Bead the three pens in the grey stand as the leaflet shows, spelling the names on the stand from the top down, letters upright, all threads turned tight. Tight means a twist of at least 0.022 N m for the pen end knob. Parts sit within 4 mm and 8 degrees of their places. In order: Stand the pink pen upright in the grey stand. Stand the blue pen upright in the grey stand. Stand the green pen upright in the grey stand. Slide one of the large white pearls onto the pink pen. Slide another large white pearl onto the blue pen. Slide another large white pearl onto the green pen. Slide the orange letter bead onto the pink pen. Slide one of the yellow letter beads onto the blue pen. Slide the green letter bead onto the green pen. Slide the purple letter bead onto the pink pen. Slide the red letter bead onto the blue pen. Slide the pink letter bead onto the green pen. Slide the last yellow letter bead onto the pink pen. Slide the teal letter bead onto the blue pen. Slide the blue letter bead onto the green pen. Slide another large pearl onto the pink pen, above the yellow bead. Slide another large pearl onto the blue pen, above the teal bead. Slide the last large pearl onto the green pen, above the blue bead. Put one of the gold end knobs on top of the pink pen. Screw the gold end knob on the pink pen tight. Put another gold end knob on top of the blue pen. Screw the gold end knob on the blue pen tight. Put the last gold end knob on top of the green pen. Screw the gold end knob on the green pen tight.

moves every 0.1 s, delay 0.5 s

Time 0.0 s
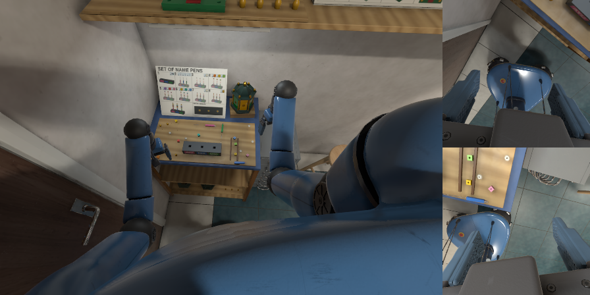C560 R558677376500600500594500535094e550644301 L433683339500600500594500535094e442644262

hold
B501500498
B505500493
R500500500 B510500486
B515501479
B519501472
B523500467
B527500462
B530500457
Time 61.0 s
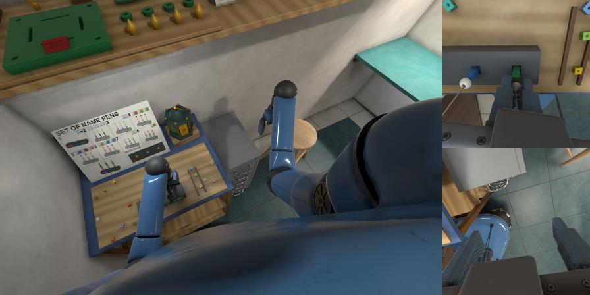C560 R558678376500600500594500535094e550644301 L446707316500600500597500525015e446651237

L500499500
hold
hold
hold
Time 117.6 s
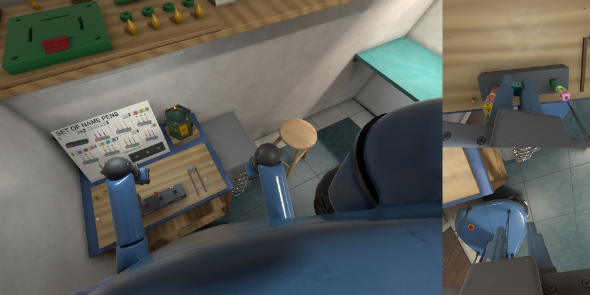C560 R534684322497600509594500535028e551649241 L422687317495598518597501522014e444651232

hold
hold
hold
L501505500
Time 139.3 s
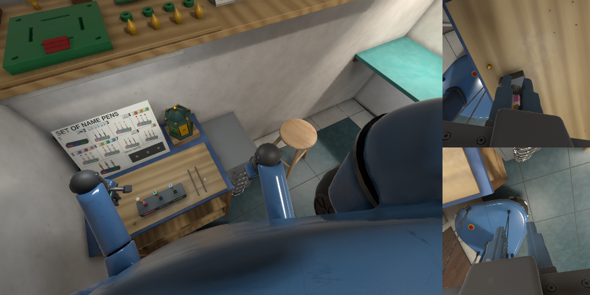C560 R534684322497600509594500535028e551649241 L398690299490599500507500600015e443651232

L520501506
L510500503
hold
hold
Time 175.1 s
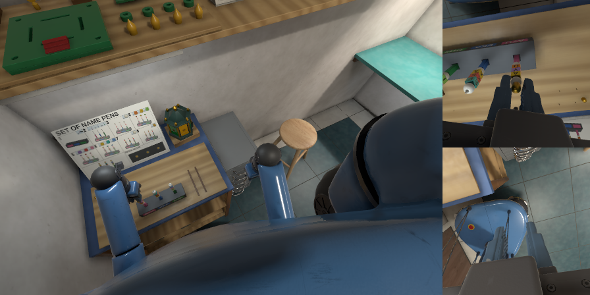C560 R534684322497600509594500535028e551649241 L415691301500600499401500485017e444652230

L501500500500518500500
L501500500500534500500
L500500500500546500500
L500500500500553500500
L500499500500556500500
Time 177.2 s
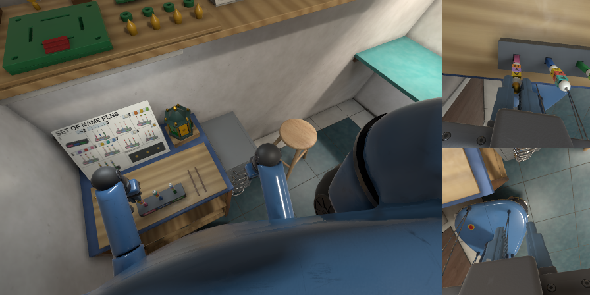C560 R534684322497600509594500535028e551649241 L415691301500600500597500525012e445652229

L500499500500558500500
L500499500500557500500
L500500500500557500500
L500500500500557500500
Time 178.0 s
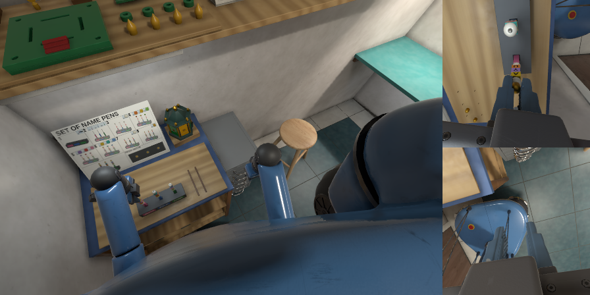C560 R534684322497600509594500535028e551649241 L415691301500600500508500400012e445652229

hold
L500500500501501500500
hold
hold
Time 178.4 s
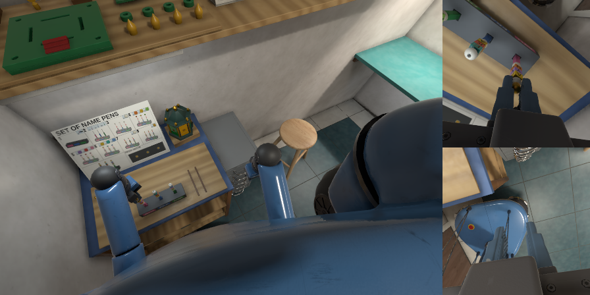C560 R534684322497600509594500535028e551649241 L415691301500600499432500427012e444652230

L500499499500482500500
L500499500500464500500
L500500500500453500500
L500500500500446500500
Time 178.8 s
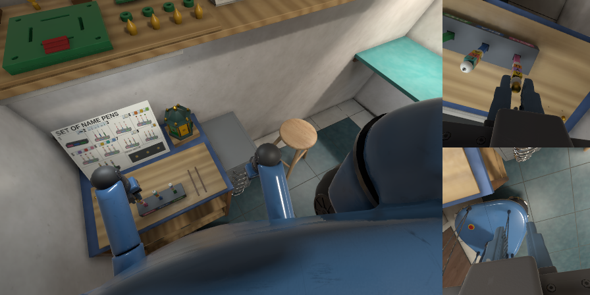C560 R534684322497600509594500535028e551649241 L415691301500600500418500443017e444652229

L501500500500443500500
L500500500500442500500
L500500500500442499500
L500500500500442499500
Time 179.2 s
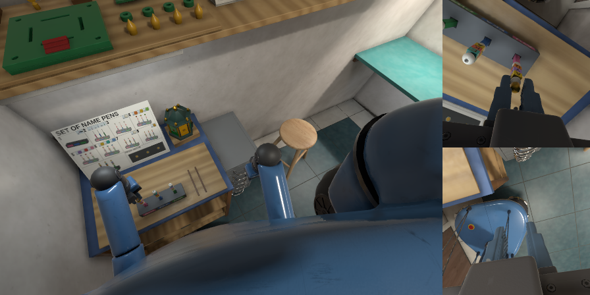C560 R534684322497600509594500535028e551649241 L415691301500600500436500424017e445652229

L500499500500442500500
L500499500500442500500
L500500500500442500500
L500500500500442500500
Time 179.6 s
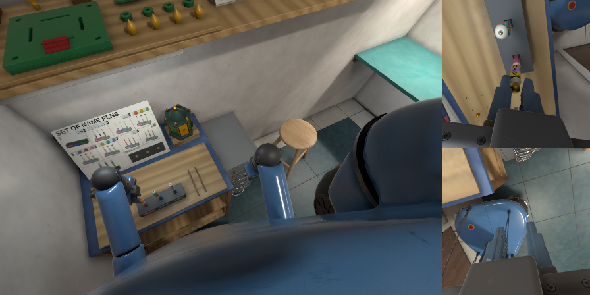C560 R534684322497600509594500535028e551649241 L415691301500600500515500401017e445652229

L500500500500442500500
L500500500500442500500
L500500500500442500500
L500500500500442499500
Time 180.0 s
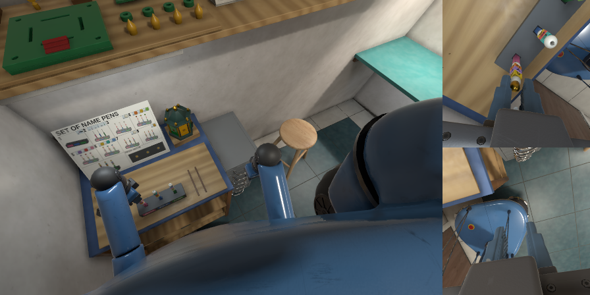C560 R534684322497600509594500535028e551649241 L415691301500600501586500448017e445652229

L500499500500442499500
L500499500500443500500
L500500500500442500500
L500500499500442500500
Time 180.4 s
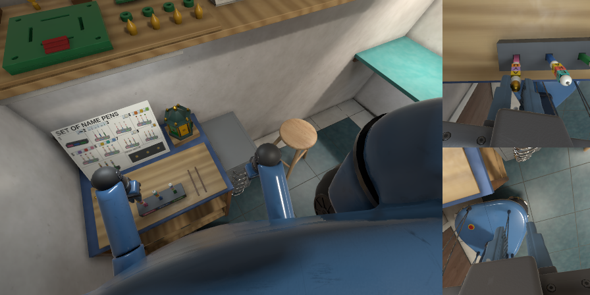C560 R534684322497600509594500535028e551649241 L415691301499600500594501534017e445652229

L500500499500442500500
L500500500500443500500
L500500500500450500500
L500499500500459500492
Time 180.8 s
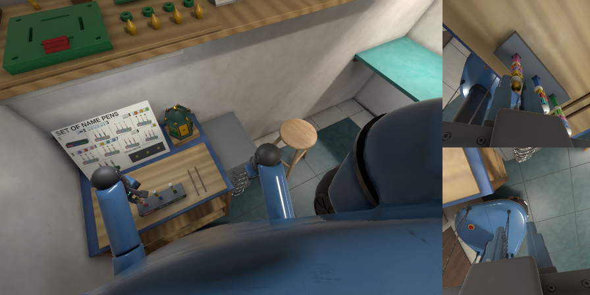C560 R534684322497600509594500535028e551649241 L415691301500600500534500594017e445652229

L500500500500476500500
L500500500500492500500
hold
hold
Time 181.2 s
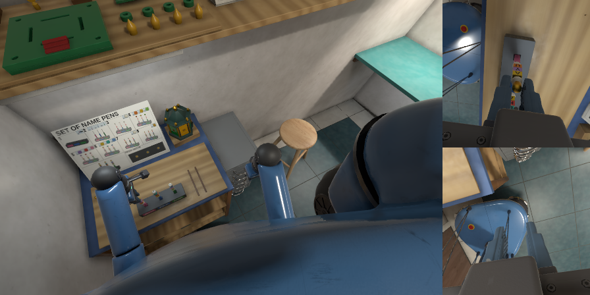C560 R534684322497600509594500535028e551649241 L415691301500600500450500586017e445652229

hold
L500500500500503500496
L500500500500517500500
L500499500500533500500
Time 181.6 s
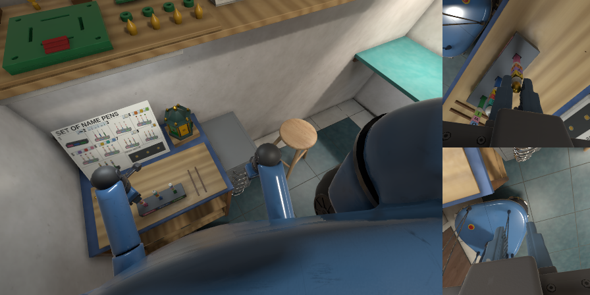C560 R534684322497600509594500535028e551649241 L415691301500600499420500560013e444652230

L500499500500546500500
L500500500500554500500
L500500500500558500500
L500500500500558500500
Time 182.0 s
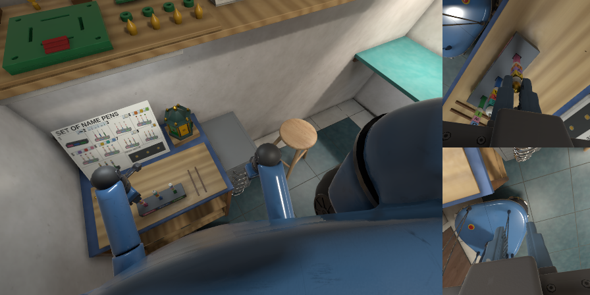C560 R534684322497600509594500535028e551649241 L415691301500600499421500562012e444652230

L500499500500558500500
L500499500500558500500
L500500500500558500500
L500500500500558500500
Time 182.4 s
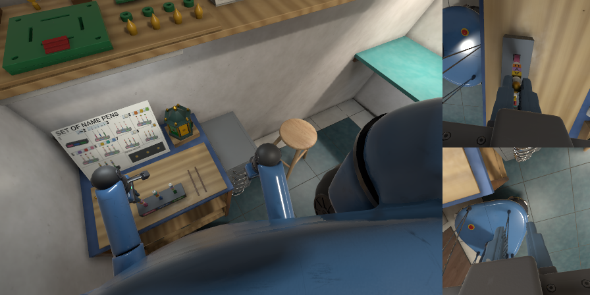C560 R534684322497600509594500535028e551649241 L415691301500600500475500597012e445652229

L500500500500557500500
L500500500500557500500
L501500500500558500500
L501499500500558500500
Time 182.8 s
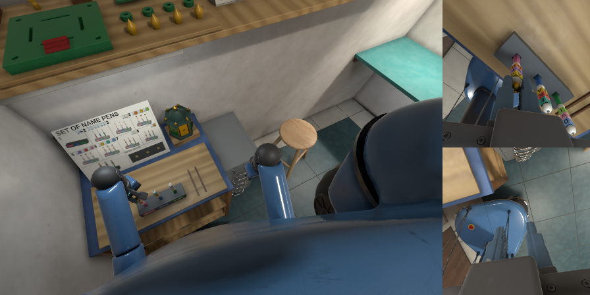C560 R534684322497600509594500535028e551649241 L415691301499600500559500581012e445652229

L500499500500558500500
L500500500500558500500
L500500500500558500500
L500500500500558500500
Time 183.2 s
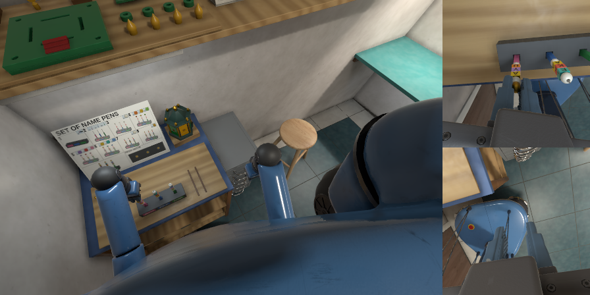C560 R534684322497600509594500535028e551649241 L415691301500600500600500506012e445652229

L500500500500558500500
L500500500500558500500
L500500500500558500500
L500500500500556500500
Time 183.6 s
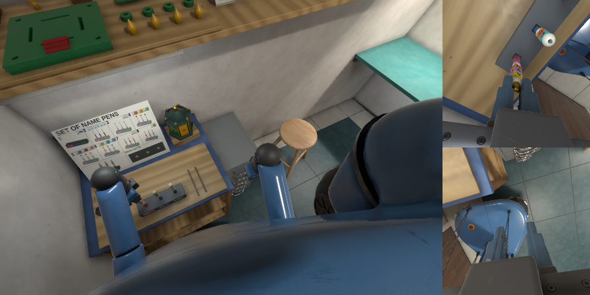C560 R534684322497600509594500535028e551649241 L415691301500600501568500427012e445652229

L501500500500550500500
L501500500500541500500
L500499499500524500500
L500499500500509500500
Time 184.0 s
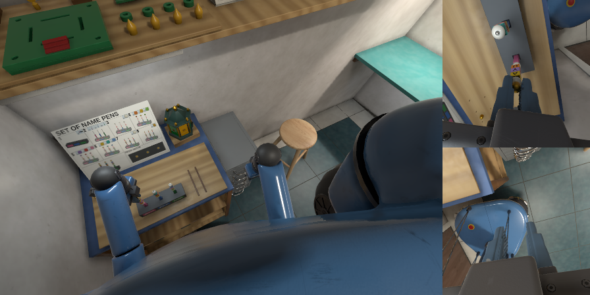C560 R534684322497600509594500535028e551649241 L415691301500600500487500401012e445652229

L500500500
hold
L500500500500500500516
hold
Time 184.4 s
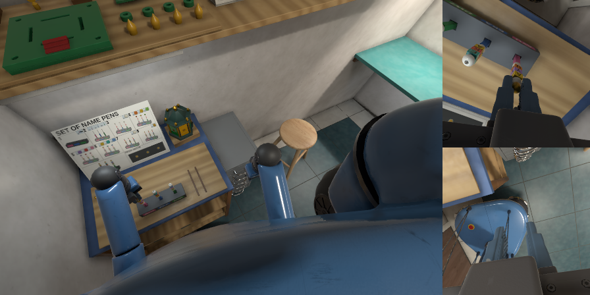C560 R534684322497600509594500535028e551649241 L415691301500600500423500436012e444652230

hold
hold
hold
hold
hold
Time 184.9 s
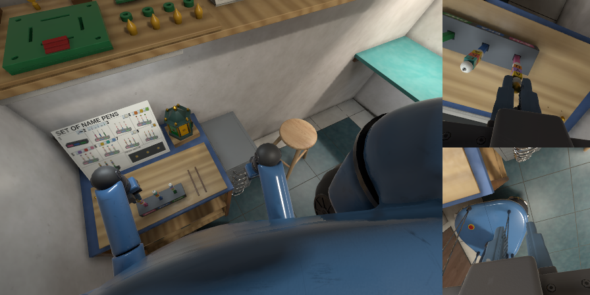C560 R534684322497600509594500535028e551649241 L415691301500600500418500442012e444652230

hold
L498490500500497500500
L493482502500492500500
L483486506500480500500
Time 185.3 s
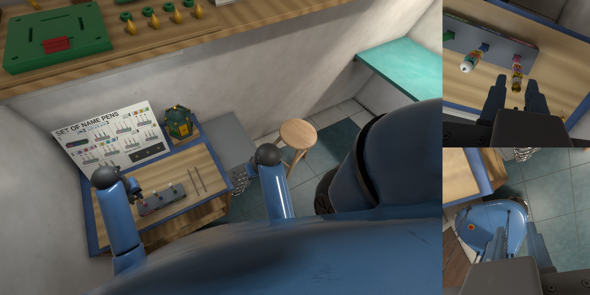C560 R534684322497600509594500535028e551649241 L415691301500600499418500442028e444652230

L473495509500468500497
L469500510500462500500
L468503511500461500500
L468506511500461500500
L468509510500461501500
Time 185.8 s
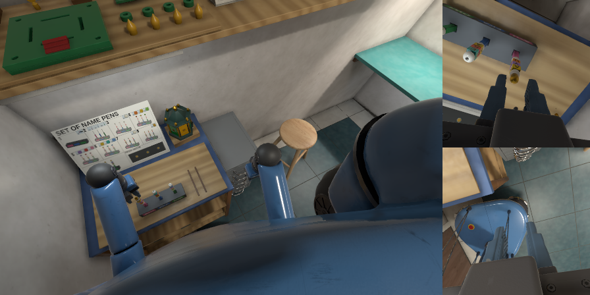C560 R534684322497600509594500535028e551649241 L413686302500600500424500435028e444651231

L468514510500461501500
L468519511500462501500
L468523511500462501500
L468526511500461501497
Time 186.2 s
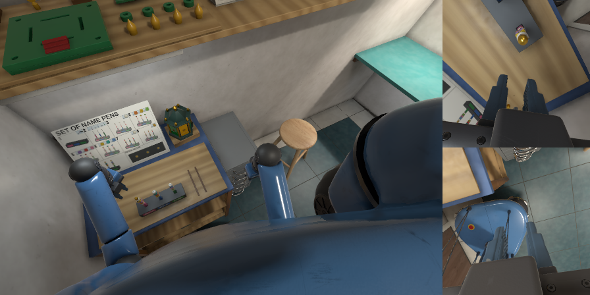C560 R534684322497600509594500535028e551649241 L399687306501600500472500404025e439650239

L468527510501461500500
L468527510501461501500
L468527511500461501500
L468527511500461500500
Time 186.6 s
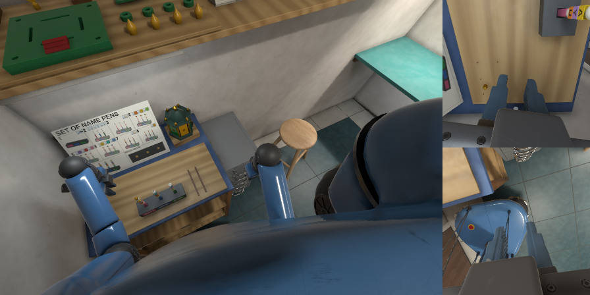C560 R534684322497600509594500535028e551649241 L385694311501600500530500405025e432648246

L469527510501463501500
L472526509501466501500
L481523507500477500497
L491518504500488500500
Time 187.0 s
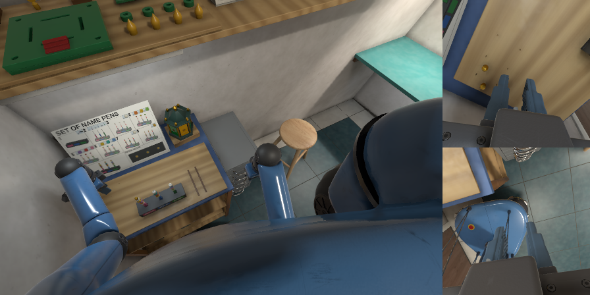C560 R534684322497600509594500535028e551649241 L371706316500600500579500438022e423645253

L498510501
hold
hold
hold
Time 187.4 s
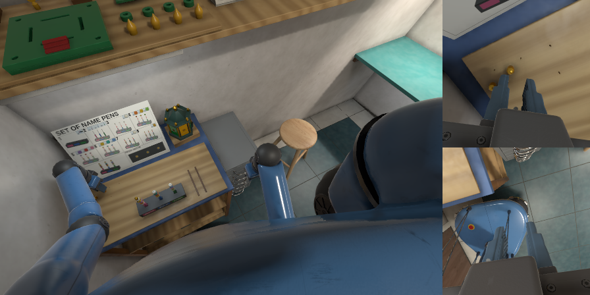C560 R534684322497600509594500535028e551649241 L358718320500600500599500487022e412637263

L500500500
hold
hold
hold
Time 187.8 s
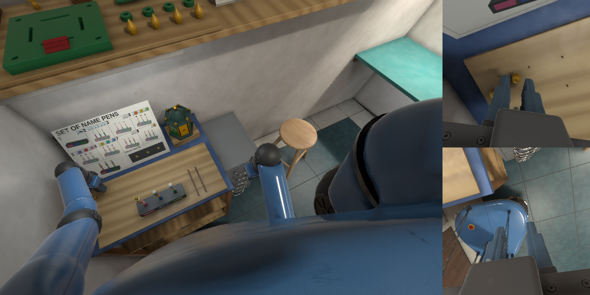C560 R534684322497600509594500535028e551649241 L357722320500600500600500493019e408633267

L500507500
L500513500
L500513500
L500510500500500501491
L500506500
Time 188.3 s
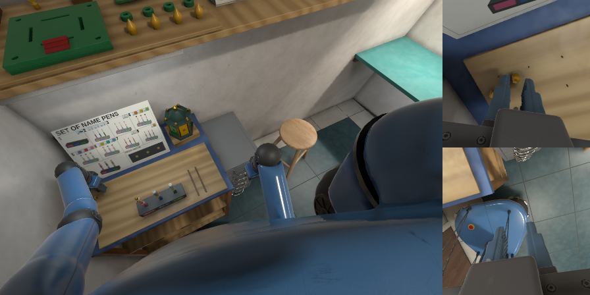C560 R534684322497600509594500535028e551649241 L357722320500600500600500493019e408633266

L500502500500500500500
L500500500
L500500500500500500497
hold
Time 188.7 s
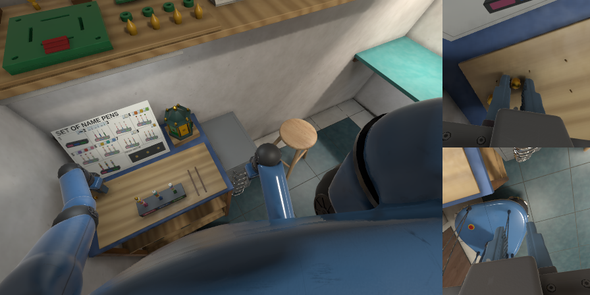C560 R534684322497600509594500535028e551649241 L357727320500600500600500493019e405630269

L500499500500500500497
hold
hold
L500490500500499500500
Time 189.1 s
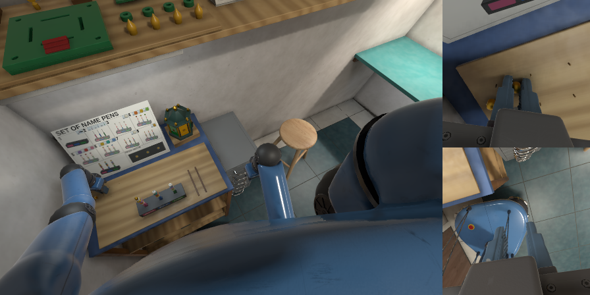C560 R534684322497600509594500535028e551649241 L357728320500600500600500493012e404629270

L503481500500497500500
L516478497500488500500
L528477495500479500500
L537476494500472500500
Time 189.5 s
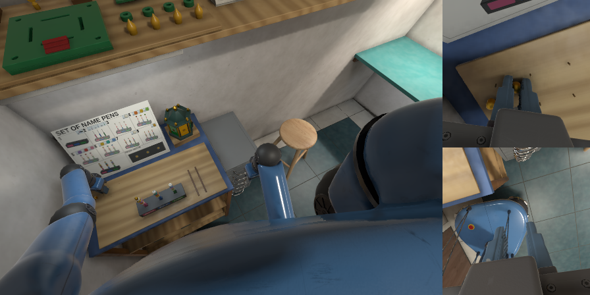C560 R534684322497600509594500535028e551649241 L357728320500600500600500493012e405629270

L543476493500466500500
L548476492500463499500
L548476492500463499500
L548476492500463499500
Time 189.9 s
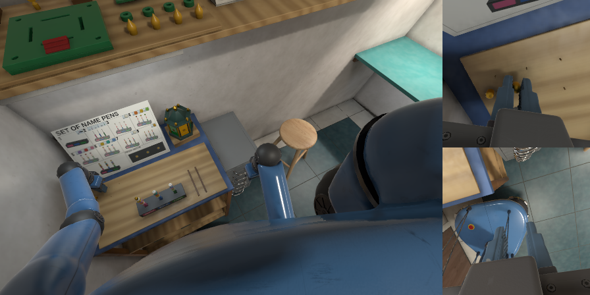C560 R534684322497600509594500535028e551649241 L360722320500600500600500501012e411636264

L548476493500462499500
L548475493499462499500
L548475492499462499500
L548475492500462499500
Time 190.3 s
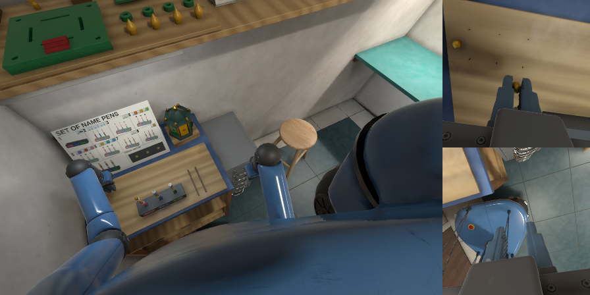C560 R534684322497600509594500535028e551649241 L377711317499600501588501548012e426645253

L548476492500463499500
L547479492500468499500
L544484493499475499500
L536490494499484499500
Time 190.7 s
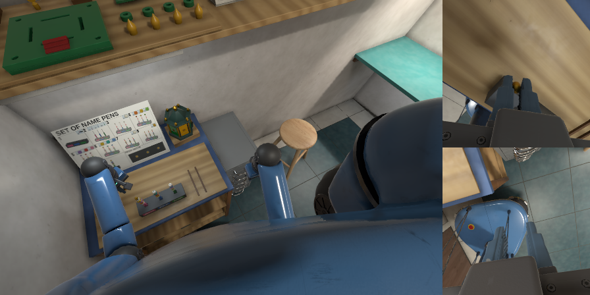C560 R534684322497600509594500535028e551649241 L398700314499600500549500587012e436649244

L526496496500492499500
L515499498
hold
hold
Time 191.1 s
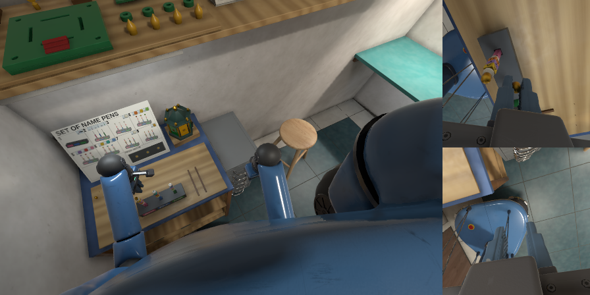C560 R534684322497600509594500535028e551649241 L418689311499600500497500600012e442651237

hold
L501504500
L501508500
L500508500
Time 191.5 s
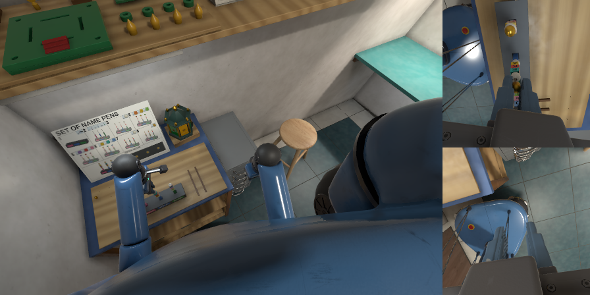C560 R534684322497600509594500535028e551649241 L430687309499600500482500598012e444651233

L500506500
L500505500
L500504500
L500503500
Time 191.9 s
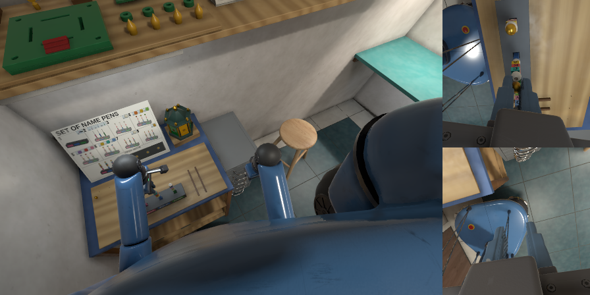C560 R534684322497600509594500535028e551649241 L431687309500600500482500598012e444651233

L500501500
hold
hold
L500501500500516500500
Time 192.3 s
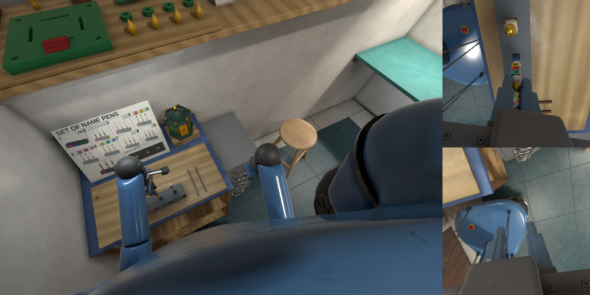C560 R534684322497600509594500535028e551649241 L431690309500600500482500598012e445651233

L500501499500534500500
L500501499500547500500
L500501500500554501500
L500501500500557501500
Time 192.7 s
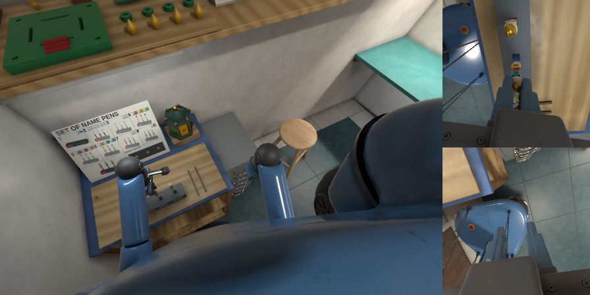C560 R534684322497600509594500535028e551649241 L430691309500600500482500598012e444651233

L500501500500558500500
L500501500500557500500
L500501500500557500500
L500501500500558500500
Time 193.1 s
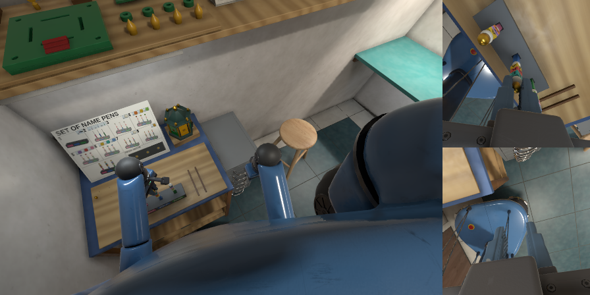C560 R534684322497600509594500535028e551649241 L430691309500600500535500594012e445651232

L500501500500558500500
L500501500500558501500
L500501500500558501500
L500501500500557500500
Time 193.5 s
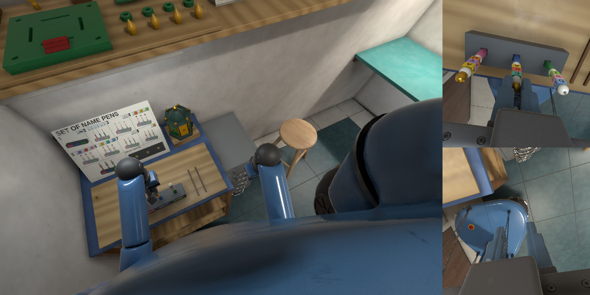C560 R534684322497600509594500535028e551649241 L431691309500600501594500534012e445651232

L500501500500557500500
L500501500500557500500
L500501500500557500500
L500501500500558500500
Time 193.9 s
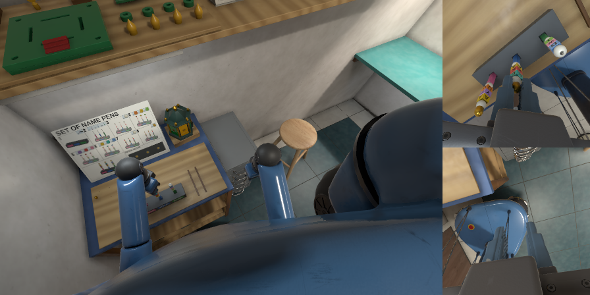C560 R534684322497600509594500535028e551649241 L431691309500600501587501450012e445651232

L500501500500558501500
L500501500500557501500
L500501500500556500500
L500501500500550500500
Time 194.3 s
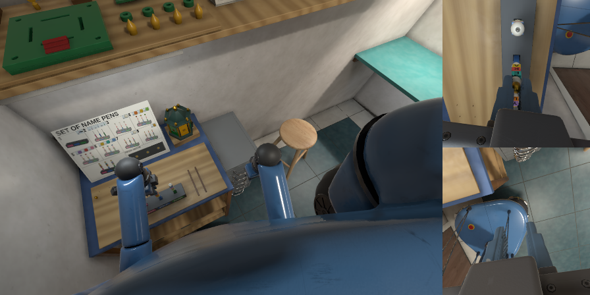C560 R534684322497600509594500535028e551649241 L431691309501600501519500402012e445651232

L500501500500541500505
L500501500500525500500
hold
hold
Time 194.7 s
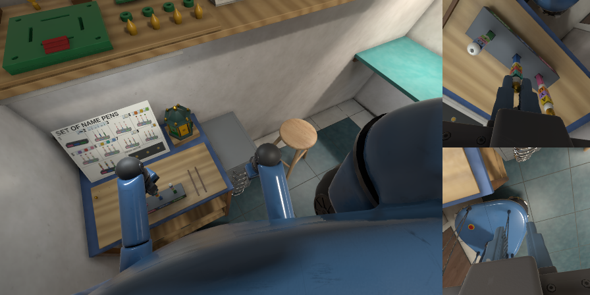C560 R534684322497600509594500535028e551649241 L431691309500600500437500422012e445651232

hold
hold
hold
hold
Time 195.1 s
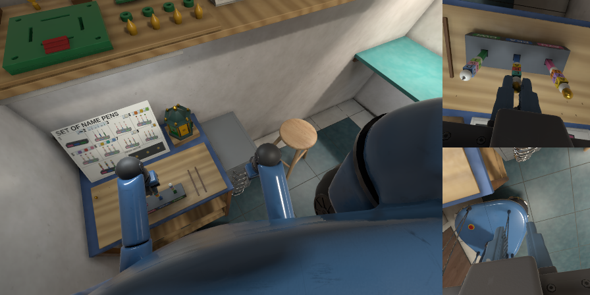C560 R534684322497600509594500535028e551649241 L431691309500600500408500461012e445651232

L500499500500483500500
L500499500500465500500
L500500500500453500500
L500500500500446500500
L500500500500443500500
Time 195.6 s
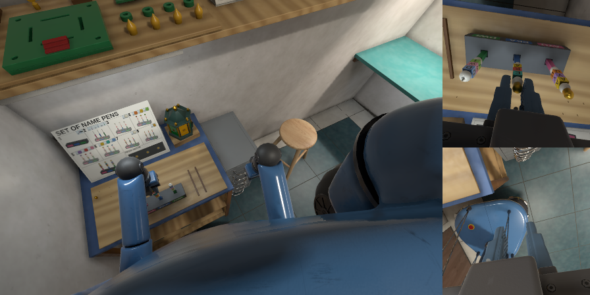C560 R534684322497600509594500535028e551649241 L431691309500600500408500461017e445651232

L500500500500443500500
L500500500500443500500
L500500500500442500500
L500500500500443500500
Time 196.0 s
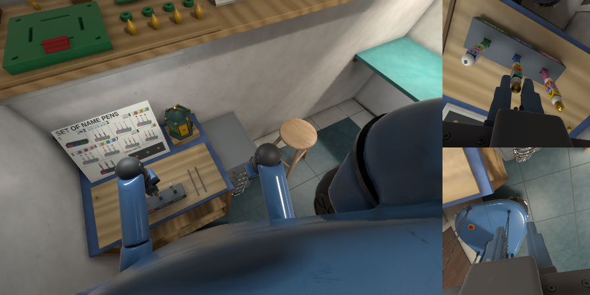C560 R534684322497600509594500535028e551649241 L431691309500600500434500425017e445651232

L500499500500443500500
L500499500500442500500
L500500500500443500500
L500500500500443500500
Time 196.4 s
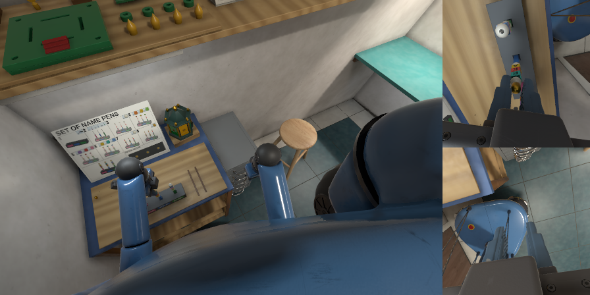C560 R534684322497600509594500535028e551649241 L431691309500600500515500401017e445651232

L500500500500443500500
L500500500500443500500
L500500500500442500500
L500499500501442500500
